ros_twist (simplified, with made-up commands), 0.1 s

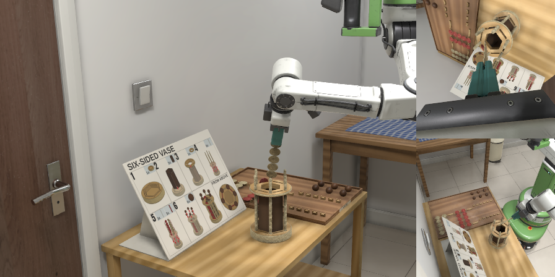R 598 359 319, 28 -38 -88, -27 85 -45, 3. Base. Camera 29 1780 774, 47 -84 -28, -88 -48 -3

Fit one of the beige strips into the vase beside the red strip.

twist: {linear: {x: 0.035, y: -0.054, z: 0.027}, angular: {x: 0.46, y: 0.17, z: -0.49}}
gripper: {position: 0.003}
cmd_vel: {linear: {x: 0.000, y: 0.000}, angular: {z: 0.00}}
